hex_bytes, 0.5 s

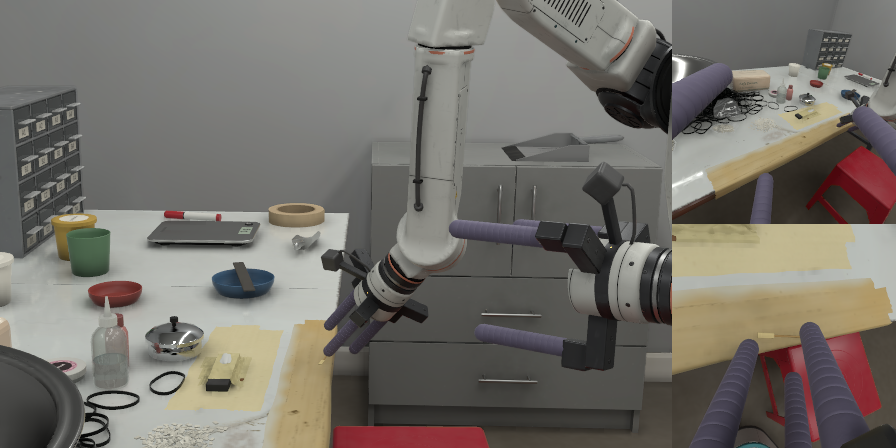R 6 508 1349, -52 76 39, -42 -63 66, 43. L 148 246 859, -77 7 64, 58 -34 74, 116. Camera 544, 0 24 97, 100 0 0

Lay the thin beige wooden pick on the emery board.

8E4897836A6BAF88CA9FF800802804800800800000
